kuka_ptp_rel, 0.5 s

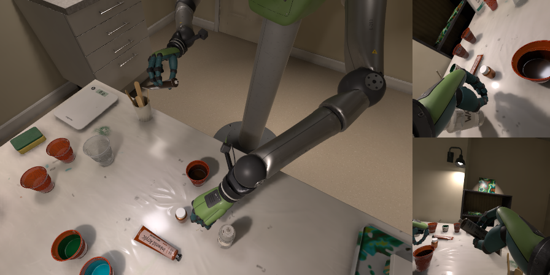R joints 26 31 -52 110 -29 -31 97, 572 -6 232, 55 62 -56, 75 -7 66, 29, tips 15 24 124, 24 67 125, 6 68 125, -10 43 56, -22 42 51. L joints 54 39 -64 53 69 -38 -14, 698 356 53, 3 10 -99, -93 37 1, 7, tips 17 -36 124, 23 -55 125, 6 -60 125, -10 -40 61, -21 -39 55. Camera 828 503 699, -38 -45 -81, -76 65 0

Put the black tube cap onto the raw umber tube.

R: GRIP(14.5)
L: PTP_REL {A1 0.71, A2 6.64, A3 1.71, A4 20.80, A5 -9.35, A6 -13.79, A7 43.05}
L: GRIP(0.0)
L: SET_thumb({thumb_x -1.4, thumb_y 0.1, thumb_z 0.2})
L: SET_index({index_x 0.9, index_y -0.7, index_z 0.3})
L: SET_middle({middle_x -0.4, middle_y 2.2, middle_z -0.7})
L: SET_ring({ring_x 0.2, ring_y -0.8, ring_z -3.9})
L: SET_little({little_x -0.9, little_y -1.1, little_z -3.0})
